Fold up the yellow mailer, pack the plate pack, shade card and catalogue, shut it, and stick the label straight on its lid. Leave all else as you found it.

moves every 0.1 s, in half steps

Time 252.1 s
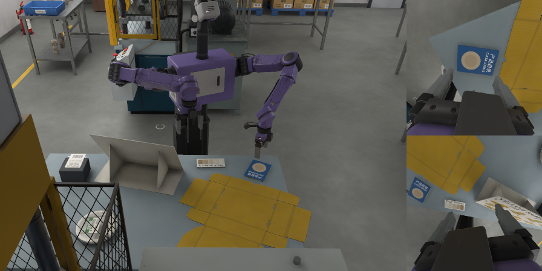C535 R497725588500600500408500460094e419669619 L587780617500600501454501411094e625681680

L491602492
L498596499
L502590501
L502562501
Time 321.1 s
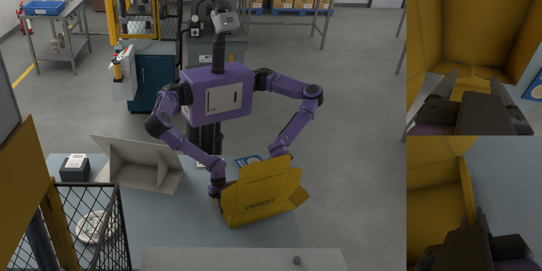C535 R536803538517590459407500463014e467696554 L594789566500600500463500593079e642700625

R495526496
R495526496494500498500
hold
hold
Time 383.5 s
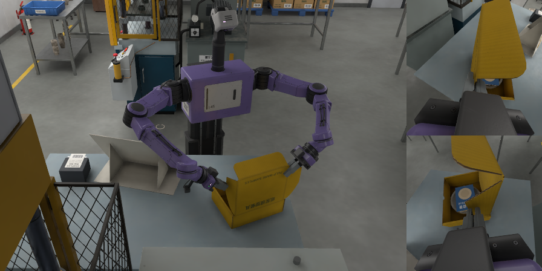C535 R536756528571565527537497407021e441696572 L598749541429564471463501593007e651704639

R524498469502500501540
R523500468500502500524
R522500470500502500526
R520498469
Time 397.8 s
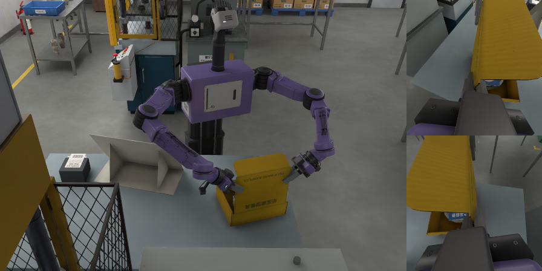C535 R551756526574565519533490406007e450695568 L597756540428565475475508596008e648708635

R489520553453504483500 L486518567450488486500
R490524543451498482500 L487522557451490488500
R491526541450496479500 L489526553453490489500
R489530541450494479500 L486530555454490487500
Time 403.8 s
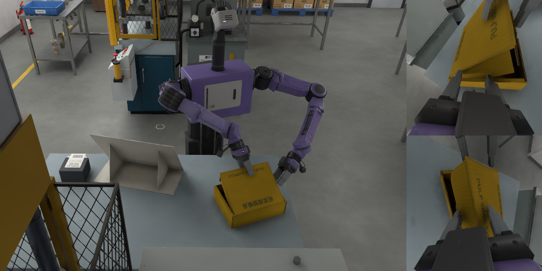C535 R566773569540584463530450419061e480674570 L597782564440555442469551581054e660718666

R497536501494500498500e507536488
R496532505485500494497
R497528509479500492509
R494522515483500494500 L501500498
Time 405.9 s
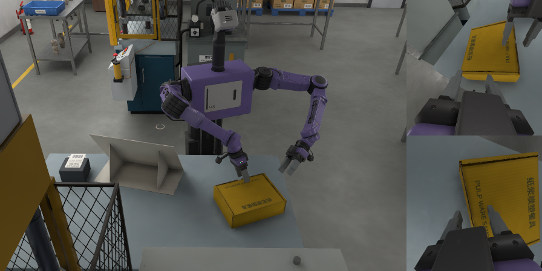C535 R562785577532593485534474409060e482680568 L608768568443558442463545581055e662710677

R456424435481492489500 L566492558534460511460
R439430405472490483500 L566492558537460509460
R433432394470490483470 L563492553537460509463
R432432390468490482500 L565492554537460509500
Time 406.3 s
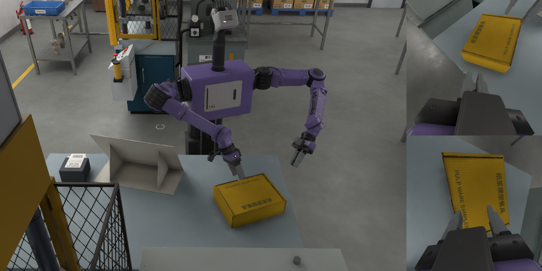C535 R553771562541587474536458416042e463673571 L620767579454568443440524576000e662706689

R431432391468490482500 L566494557536460511500
R433430392468490482500e378514542 L568494559536462511500
R433430394468490482500e386520548 L563494555534464511500
R431430391468490482500e400522551 L544496537523474506500
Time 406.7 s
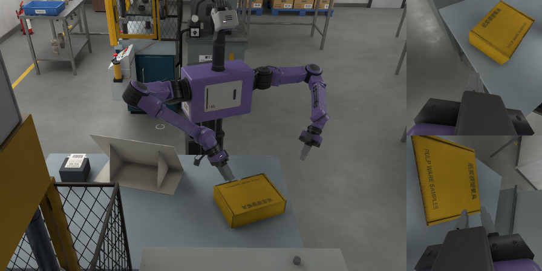C535 R541758543553575461535439429030e440675578 L632766589462577449422503562000e659704699

R431430391468490484500e415518552
R431428391468490484500
R433428394468490482500 L501500498503500499500
R433430394468488482500
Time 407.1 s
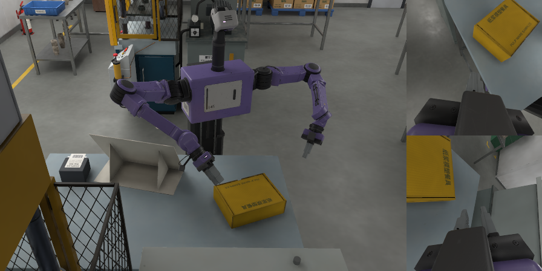C535 R528746523564560452531422445030e427677587 L635765591464579450418499557000e659704701

R433428394468488482500
R431426393468490482500
R431424393468490482500e518470502
R430426395468490482500
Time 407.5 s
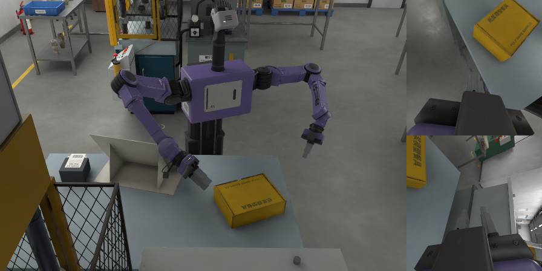C535 R515732503574541446525410464030e430668590 L635765591464580451418499557000e659704700

R429426397468490482500
R429428399468490482500
R433432405470490483500
R456454435479494488500
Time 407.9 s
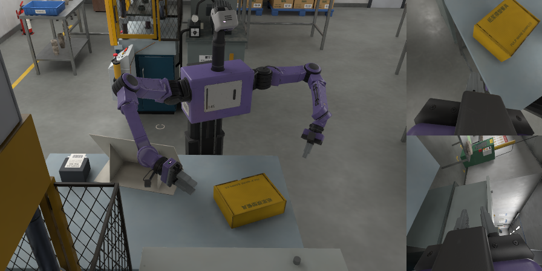C535 R502719485581522446516403484030e432671586 L635765591465580451418499557000e659704700

R479476469
hold
hold
R501498503
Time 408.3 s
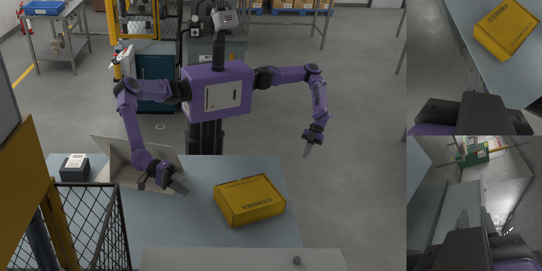C535 R500716481582518445514402489030e433673584 L635765591464580451418499558000e659704700

hold
L500500500
B500500498
B499500491
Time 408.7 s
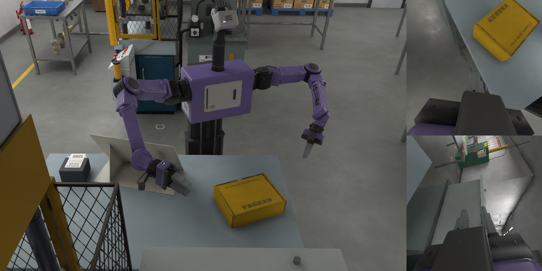C535 R500716481582518445514402489030e432673585 L635765591464580451418499558000e659704700

B498500481
B497500471
R493500502 L496498499 B496500463
B496500454
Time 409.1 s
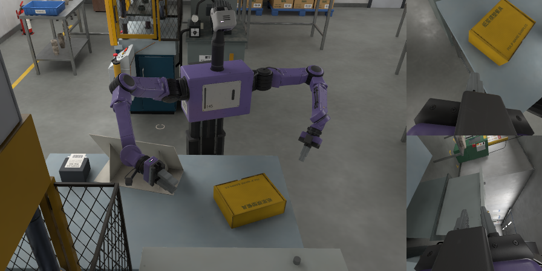C535 R484716485577518439513402488030e425673593 L628765584461580454423499564000e660704691

B495500446
L498500500 B494500439
R498500502 L498500500 B493500433
B493501428
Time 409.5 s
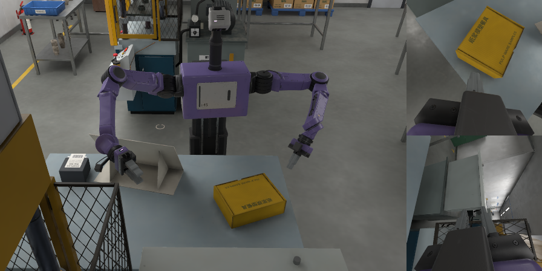C535 R450716498565518426510402485030e412673615 L609765570453580462436499576000e661704669

B493501423
B493501421
L500500500500502500500 B493501419
R500500500 L500500500 B492501418
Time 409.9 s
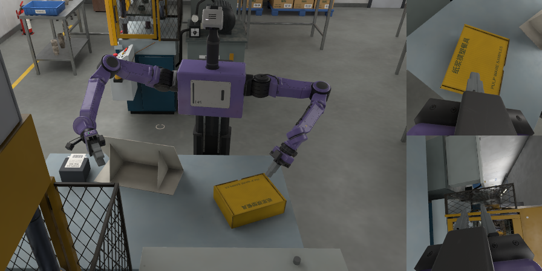C535 R410716523546518413507402483030e400673647 L581765556445580474456499590000e655704640

B492501418
B492501421
B493501424
B494501428
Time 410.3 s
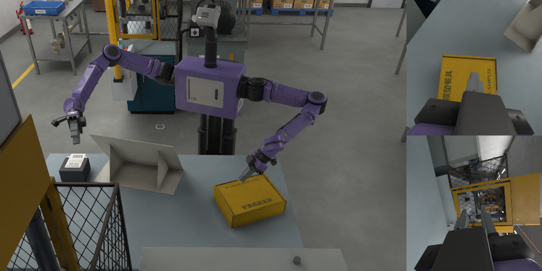C535 R377716559524518405503402482030e397673681 L551765550441580488479499598000e642704614

B494501433
B494501438
B495501445
R503498501 L503498501 B496501454
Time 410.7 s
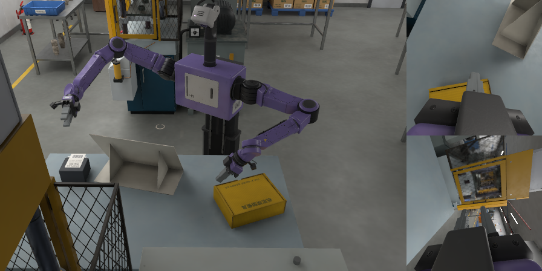C535 R357716591506518402499402482030e399673707 L527765550440580499497499600000e628704596

R503500498 B497501463
L503500498 B498501471
R502500496 B499501480
R502500496 L502502499500498500500 B499501490
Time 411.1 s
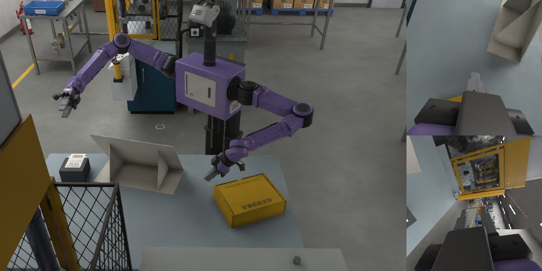C535 R350716608497518402498402482030e402673719 L515765551440580505506499600000e621704588

R502500496 L503500500
L503500500
hold
hold
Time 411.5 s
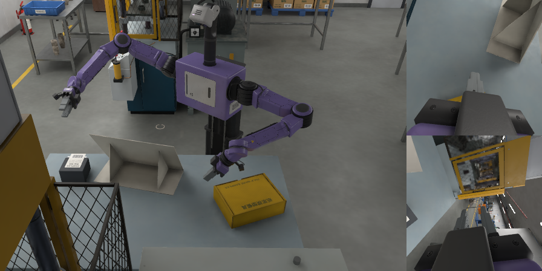C535 R350716608497518402498402482030e402673720 L515765552440580504506499600000e621704589

hold
hold
hold
R500498500
hold
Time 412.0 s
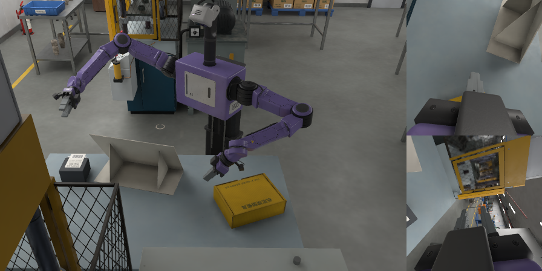C535 R350716608497518402498402482030e402673720 L515765551440580504506499600000e620704588

hold
hold
R501534517 B500500500
R500570533498500501500
R500596546
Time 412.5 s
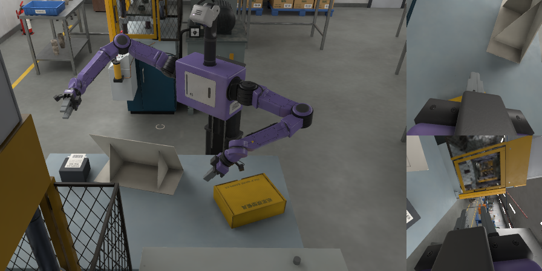C535 R350722610497518402498402482030e402676722 L515765551440580504506499600000e620704588

R498598547
R498600547498498501500
R502598544497498502500e488558517
R502598544
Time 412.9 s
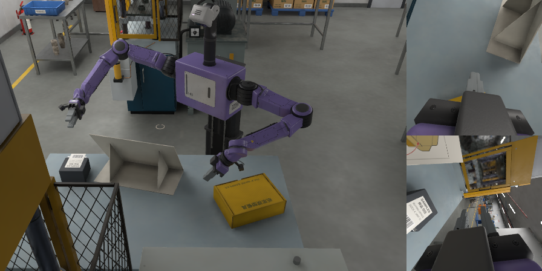C535 R350740619497516401499401484030e399685725 L515765552440580504506499600000e620704588

R502598544
R500598546498500501500
R500598546
R500598546496500501500
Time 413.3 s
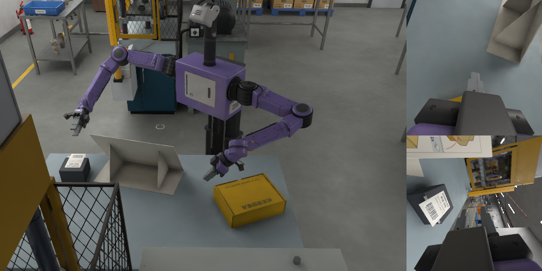C535 R350758627497515401500401485030e397695725 L515765552440580504506499600000e620704588

R500598546
R500598546498498501500
R500592543498498501500
R502562529
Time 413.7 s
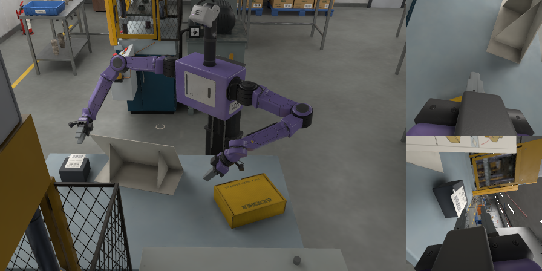C535 R350775635498513401500401487030e396704720 L515765551440580504506499600000e620704588

R501530514
hold
hold
hold
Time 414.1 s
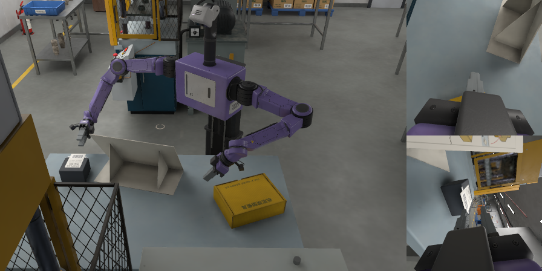C535 R350779637498513401501401487030e396707719 L515765551440580504506499600000e620704588

hold
hold
R500524487
R500544474
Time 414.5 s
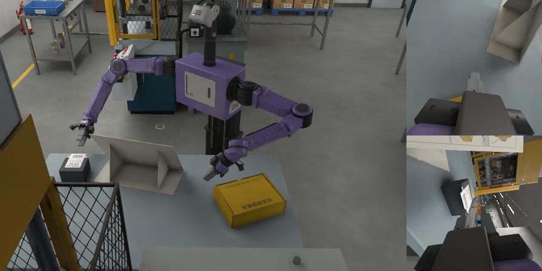C535 R350780637498513401501401487030e396708718 L515765552440580504506499600000e620704588

R499552460
R498544456
R499528450500502500500
R499514450
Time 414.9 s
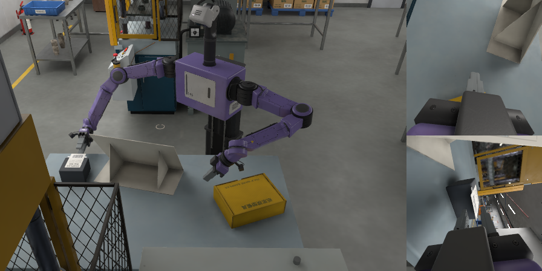C535 R350789629498513401500401487030e397716708 L515765551440580504506499600000e620704588

R500504454
R500502464
R500500480
hold
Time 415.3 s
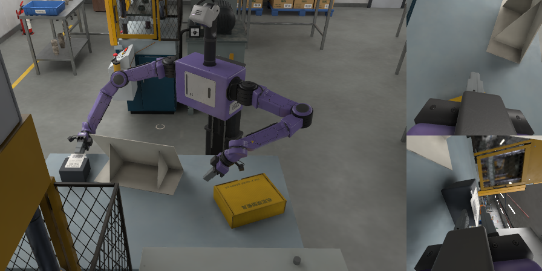C535 R350789622498513401500401487030e398718703 L515765551440580504506499600000e620704588

hold
hold
R500500500500500500470
hold
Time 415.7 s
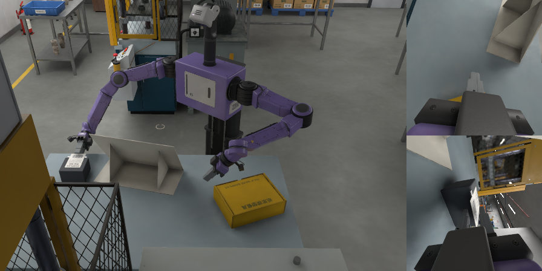C535 R350789622498513401500401487009e398718703 L515765552440580504506499600000e620704588

hold
hold
hold
hold
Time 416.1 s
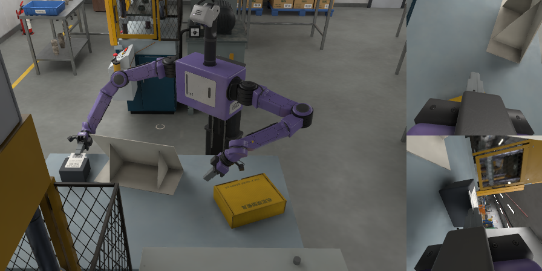C535 R350788622498511401500401489000e398718703 L515765552440580504506499600000e620704588

hold
R500508510504500502530e498498514
R500508520
R501506530
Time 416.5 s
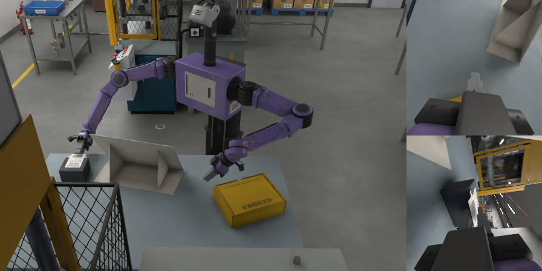C535 R350789623498512401501401487030e398718705 L515766551440580504506499600000e621704589

R501498534
R503498533
R502500532
R501502530
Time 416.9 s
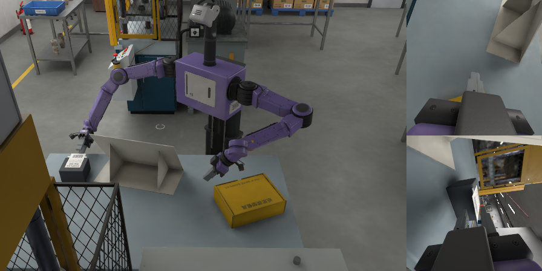C535 R350789629497513401501401487030e397716709 L515765552440580504506499600000e620704588

R499500528
R500500520
hold
hold
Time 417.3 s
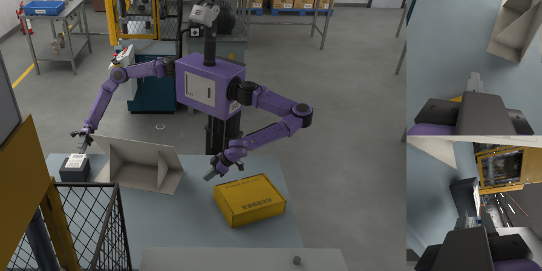C535 R350789633497513401501401487030e397715711 L515765552440580504506499600000e620704588

R500500500
hold
R500500497
R499498483
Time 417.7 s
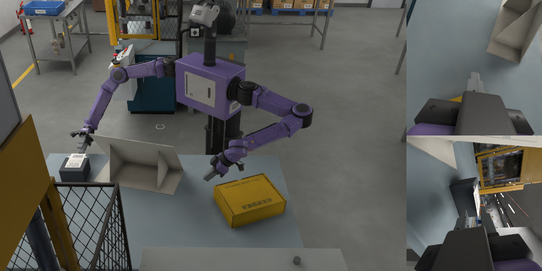C535 R350789633497513401501401487030e397715711 L515765551440580504506499600000e620704588

R500496464
R502496453
R500498452
R499498460
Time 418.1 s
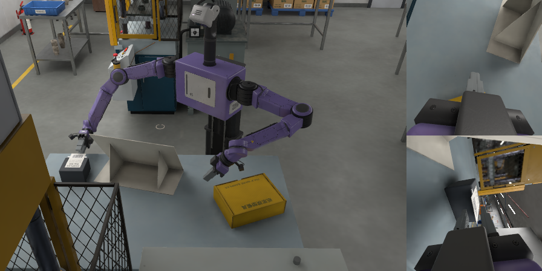C535 R350789626498513401501401487030e397716707 L515765551440580504506499600000e620704588

R499500470
R499500483
hold
hold
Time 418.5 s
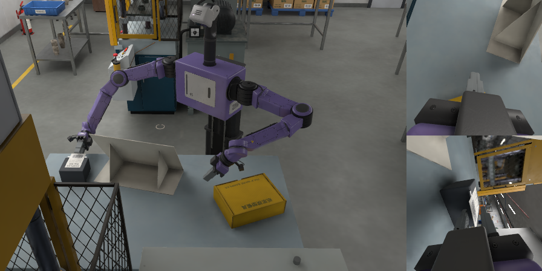C535 R350789621498513401501401487030e398717704 L515765552440580504506499600000e620704588

hold
R501500502500500500493
hold
R500500500500500500493
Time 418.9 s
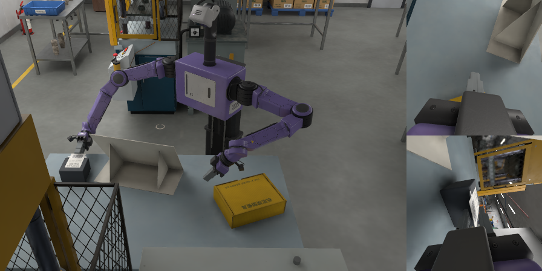C535 R350789621498513401501401487023e398717704 L515765551440580504506499600000e620704588

hold
R500500500500500500494
hold
R501500502500500500497
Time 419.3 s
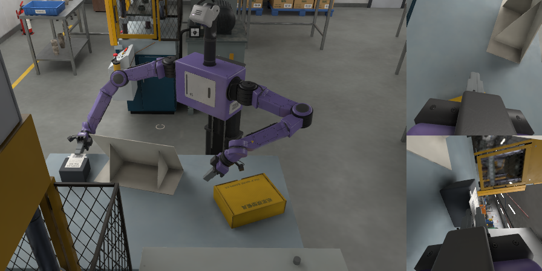C535 R350789621497513401501401487010e398717704 L515765551440580504506499600000e620704588

hold
R500500500500500500497
hold
R500502500500500500500
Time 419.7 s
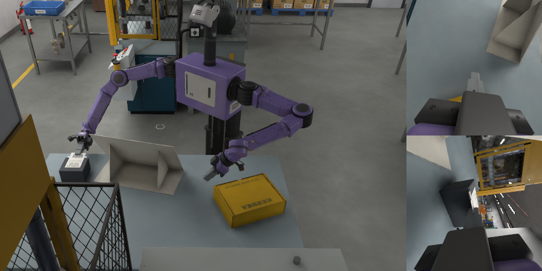C535 R350788621497513401501401487000e398717704 L515765552440580504506499600000e620704588

hold
hold
hold
R499490498
